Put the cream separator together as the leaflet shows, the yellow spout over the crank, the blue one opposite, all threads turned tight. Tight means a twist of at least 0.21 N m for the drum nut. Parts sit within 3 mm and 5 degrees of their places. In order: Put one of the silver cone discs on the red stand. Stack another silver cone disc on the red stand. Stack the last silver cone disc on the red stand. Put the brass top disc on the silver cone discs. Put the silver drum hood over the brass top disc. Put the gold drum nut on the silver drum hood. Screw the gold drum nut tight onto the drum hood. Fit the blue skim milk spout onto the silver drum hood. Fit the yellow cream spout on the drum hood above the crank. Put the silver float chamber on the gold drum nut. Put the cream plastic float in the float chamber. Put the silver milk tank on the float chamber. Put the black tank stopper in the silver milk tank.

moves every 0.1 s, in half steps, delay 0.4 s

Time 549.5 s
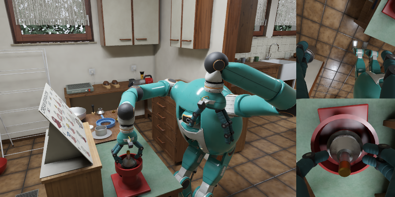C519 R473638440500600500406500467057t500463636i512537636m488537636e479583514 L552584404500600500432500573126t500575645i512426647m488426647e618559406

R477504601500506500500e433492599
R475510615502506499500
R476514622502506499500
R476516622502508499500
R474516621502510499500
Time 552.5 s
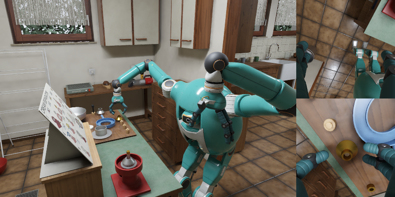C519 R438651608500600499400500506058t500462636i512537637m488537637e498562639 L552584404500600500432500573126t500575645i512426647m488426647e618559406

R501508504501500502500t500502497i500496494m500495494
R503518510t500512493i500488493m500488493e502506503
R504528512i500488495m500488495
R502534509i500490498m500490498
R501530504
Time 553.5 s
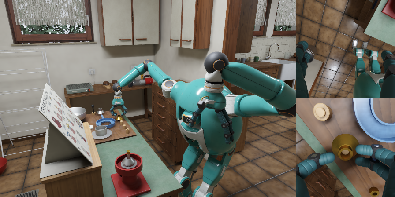C519 R438659613500600500400500506032t500474629i512523631m488523631e497563639 L552584404500600500432500573126t500575645i512426647m488426647e617560406

R498500501t500504500i500495500m500495500
hold
Rt500504500i500495500m500495500
Rt500503500i500495500m500495500
Rt500503500i500495500m500495500
Rt500501500i500495500m500495500
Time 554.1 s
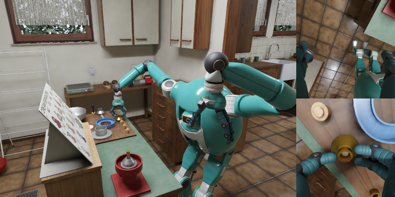C519 R438660613499600500400499506026t500477629i512521631m488521631e497564638 L552584404500600500432500573126t500575645i512426647m488426647e617560406

Rt500498500i500495500m500500499
Rt500501499i500499499m500498499
Rt500505497i500498498m500496498
Rt500507497i500498498m500496498
Rt500505498
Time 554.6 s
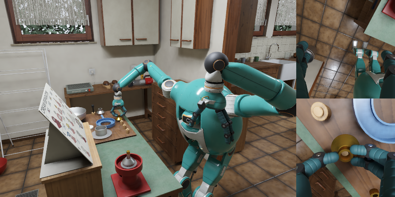C519 R438660613499600500400499506018t500480630i512514631m488515631e497564638 L552584404500600500432500573126t500575645i512426647m488426647e617560406

Rt500505498i500497498m500496498
hold
hold
R500484500502500499500
R500466500
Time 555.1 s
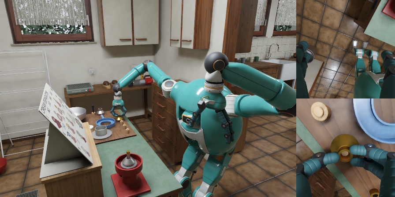C519 R438660613499600500400499506017t500481629i512514631m488515631e497564638 L552584404500600500432500573126t500575645i512426647m488426647e617560406

R503454488
R506448471500498500500
R512450442499494498500
R517454415499494498500i500496497m500495497
R522458395500494500500t500505498i500495497
R526460384500492500500t500506497m500494497e462516486
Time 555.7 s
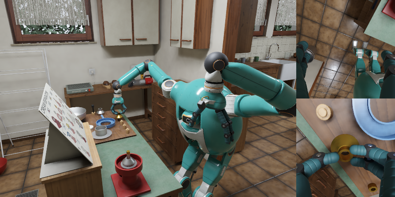C519 R438654612500600501400500506017t500481629i512514631m488515631e499563639 L552584404500600500432500573126t500575645i512426647m488426647e617560406

R527464378499490498500i500494497e450522480
R526464377499490498500t500508497i500493497m500492497
R526464379500490500500
R526462379500490500500
R527464378499490498500
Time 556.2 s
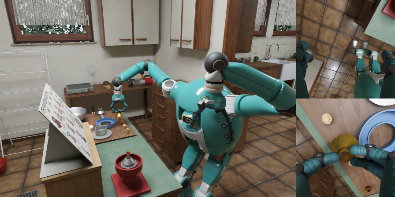C519 R443642589500600501400500501017t500481629i512514630m488515631e495563637 L552584404500600500432500573126t500575645i512426647m488426647e617559406

R526464377499490498500
R524464378500490500500
R526464379500488500500e432516394
R527464378500488500500e444504390
R527466378500490500500
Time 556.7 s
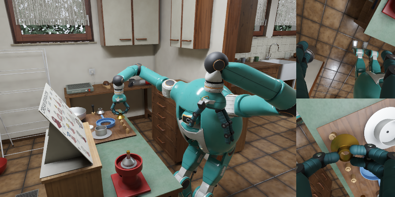C519 R450632555500600501400500491016t500481629i512514631m488515631e476570624 L552584404500600500432500573126t500575645i512426647m488426647e617560406

R527468378500490500500
R526470377499488498500t500505498i500495497m500494496
R526474377499488498500
R528478375498490501500
R528482375498490501500
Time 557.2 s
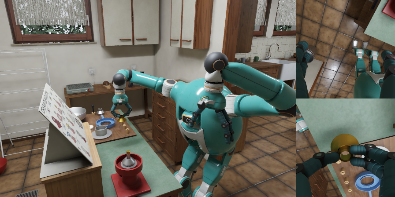C519 R456622522500600501402500481016t500481629i512514631m488515631e458574595 L552584404500600500432500573126t500575645i512426647m488426647e617560406

R526488374498490501500e524492373
R526496374498490501500t500506497i500494497m500493496e535492375
R526502374498492501500t500507497m500492496e546496377
R526508377498492501500i500493497e556498384
R525514382498494501500
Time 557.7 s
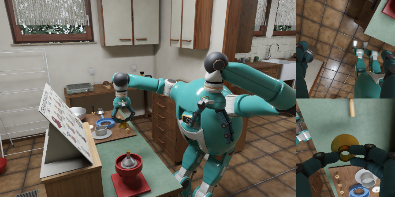C519 R463616488501600501404501472017t500481629i512514631m488515631e456574560 L552584404500600500432500573126t500575645i512426647m488426647e617560406

R521520400498494501500
R515520419
R509516441
R506510461
R503504480t500506498i500494497m500493496
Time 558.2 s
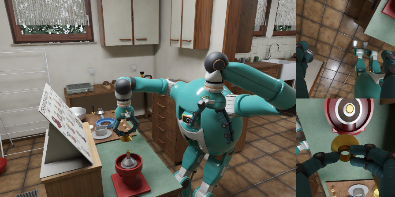C519 R470616455501600501407501465016t500481629i512514631m488515631e470573527 L552584404500600500432500573126t500575645i512426647m488426647e618559406

Rt500505498i500495497m500494496
hold
hold
R498516501
R500532500
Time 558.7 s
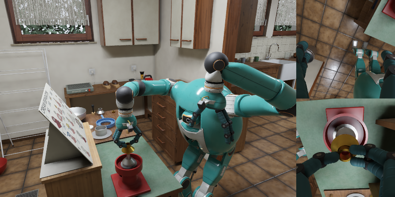C519 R473620440500600501407500463016t500481630i512514631m488515631e482575512 L552584404500600500432500573126t500575645i512426647m488426647e618559406

R500548500
R498554501
R498548501
R500536500
R500518500
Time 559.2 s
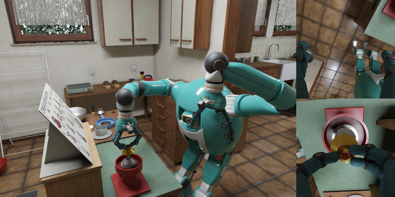C519 R473625440500600500407500463016t500481630i512514631m488515631e481578513 L552584404500600500432500573126t500575645i512426647m488426647e618559406

R500506500i500496498m500494497
Rt500506497
hold
Rt500505498i500497498m500495498
Rt500501499i500499499m500498499
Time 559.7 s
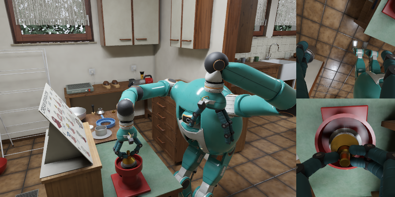C519 R473634440500600500407500463016t500481630i512513631m488514630e479583514 L552584404500600500432500573126t500575645i512426647m488426647e618559406

Rt500499500i500501500m500501500
R500500500t500498500i500502500m500502500
Rt500496500i500504500m500504500
Rt500495500i500505500m500505500
Rt500495500i500509500m500508500
Rt500498500
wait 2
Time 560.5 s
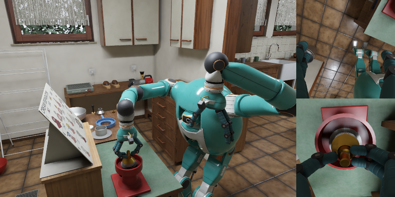C519 R473634440500600500407500463022t500478630i512516631m488517630e479583514 L552584404500600500432500573126t500575645i512426647m488426647e618559406

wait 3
R500498500
hold
R500496500
R500492500
R500480500
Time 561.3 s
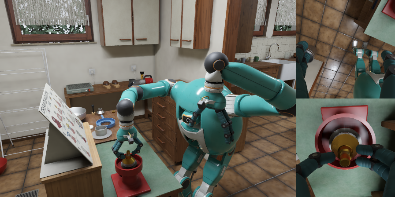C519 R473634440500600500407500463032t500475630i512524631m488524630e479583514 L552584404500600500432500573126t500575645i512426647m488426647e618559406

R500466500e506476498
R500452500e510464500
R498444501e512468499
R500448500e513474498
R500462500
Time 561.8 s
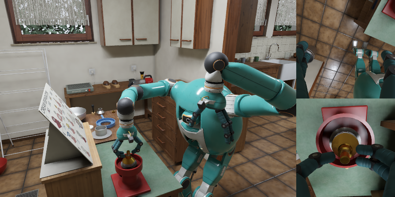C519 R473632440500600500407500463032t500475630i512524631m488524630e479582514 L552584404500600500432500573126t500575645i512426647m488426647e618559406

R500478500
hold
hold
hold
B503497500
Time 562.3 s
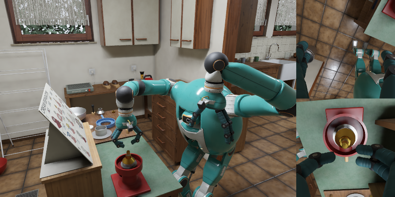C519 R473619440500600500407500463032t500475630i512524631m488524630e482574513 L552584404500600500432500573126t500575645i512426647m488426647e617560406

B512491500
B522484500
B527481501
B523483501
B512491500
hold
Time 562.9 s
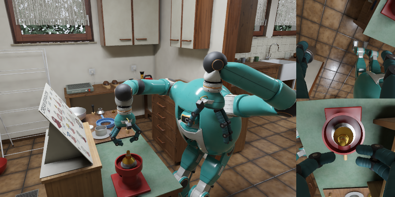C519 R470617440500600500407500463032t500475630i512524631m488524630e480573513 L549583404499600500432499573126t500575645i512426647m488426647e615560406

hold
hold
hold
hold
hold
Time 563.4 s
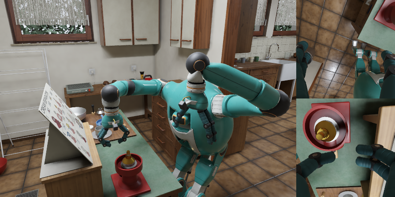C519 R459618440500600500407500463032t500475630i512524631m488524630e469573512 L538584404500600500432500573126t500575645i512426647m488426647e604560406

hold
Rt500498501i500502501m500502502
Rt500484508i500516509m500516509
Rt500457510i500545512m500544512
Rt500435500i500563503m500563503
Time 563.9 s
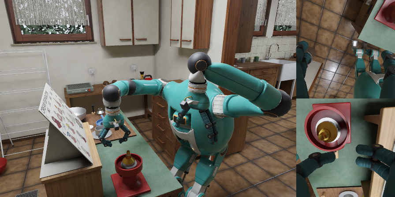C519 R460618440500600500407500463032t500475630i512524631m488524630e469573512 L539584404500600500432500573126t500575645i512426647m488426647e604560406

Rt500442490i500563489m500563489
Rt500463487
Rt500482489
hold
hold
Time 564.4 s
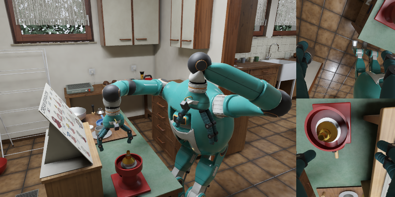C519 R460618440500600500407500463126t500426640i512573642m488573642e469573512 L539584404500600500432500573126t500575645i512426647m488426647e604560406

R497490512t500506505i500493504m500492504
R492480526500498500500t500512510i500487508m500487508
R482480550500496500500t500512510m500487508
R476488572500494500500t500511509i500489507m500488508
R468496595500492500500t500511508i500490507m500487509
